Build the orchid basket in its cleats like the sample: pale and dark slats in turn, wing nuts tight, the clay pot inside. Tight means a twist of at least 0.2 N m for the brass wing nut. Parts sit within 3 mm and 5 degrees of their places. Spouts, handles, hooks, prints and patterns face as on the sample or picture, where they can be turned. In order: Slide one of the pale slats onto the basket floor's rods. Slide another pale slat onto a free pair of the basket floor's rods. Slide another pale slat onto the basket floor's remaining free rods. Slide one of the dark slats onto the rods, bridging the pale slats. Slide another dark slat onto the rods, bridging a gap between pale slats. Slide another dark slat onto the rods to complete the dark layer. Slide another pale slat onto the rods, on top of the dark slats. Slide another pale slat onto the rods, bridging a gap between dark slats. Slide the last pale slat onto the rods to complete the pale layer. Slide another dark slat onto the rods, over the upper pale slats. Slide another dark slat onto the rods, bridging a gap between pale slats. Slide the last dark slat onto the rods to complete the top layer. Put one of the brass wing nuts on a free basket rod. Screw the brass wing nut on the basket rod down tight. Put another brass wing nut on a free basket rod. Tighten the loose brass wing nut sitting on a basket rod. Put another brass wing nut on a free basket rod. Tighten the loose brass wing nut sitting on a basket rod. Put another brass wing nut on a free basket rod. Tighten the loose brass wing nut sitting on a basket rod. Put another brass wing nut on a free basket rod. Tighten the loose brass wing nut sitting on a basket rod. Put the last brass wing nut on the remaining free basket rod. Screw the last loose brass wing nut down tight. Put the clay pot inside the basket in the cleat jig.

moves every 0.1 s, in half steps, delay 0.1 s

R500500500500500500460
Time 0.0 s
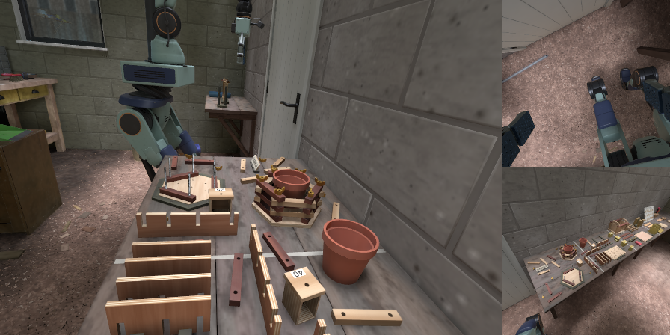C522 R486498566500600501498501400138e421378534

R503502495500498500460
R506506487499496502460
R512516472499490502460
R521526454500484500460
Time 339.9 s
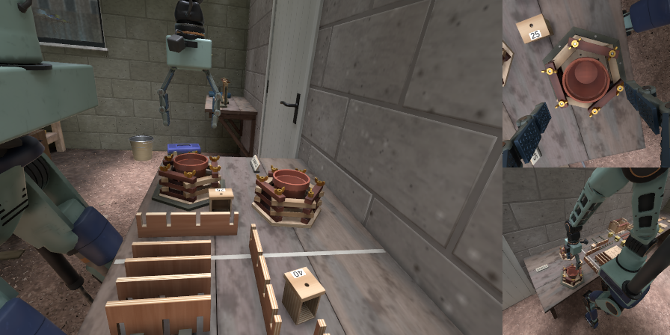C522 R464532406501600501401501484102e410394392

done
